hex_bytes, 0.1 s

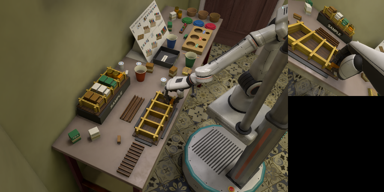R 184 1121 963, -2 100 1, -92 -2 39, 12, tips 21 51 176, 33 84 178, 9 83 177, -14 61 80, -31 59 73. Base. Camera 1188, 1 75 67, 100 -1 0

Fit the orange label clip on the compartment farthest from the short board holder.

800800800800800800E6E7F97CD80F7FF81B8087F8824809800800800800800800800800800
